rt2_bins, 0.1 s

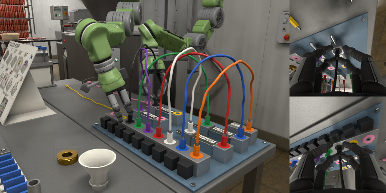R 588 -288 80, -4 33 -94, -99 -13 0, 23, tips 18 -19 146, 18 20 146, -18 16 146, -18 -3 146. L 410 -155 81, 34 3 -94, -13 99 -1, 23, tips 18 20 147, 18 -19 146, -18 -11 147, -18 8 146. Base. Camera 1322 -343 355, -95 15 -29, 16 99 0

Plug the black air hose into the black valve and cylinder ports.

0 128 128 129 128 128 128 208 128 128 128 128 128 128 128 128 128 128 128 128 128 128 128 128 128 128 208 128 128 128 128 128 128 128 128 128 128 128 128 128 128 128
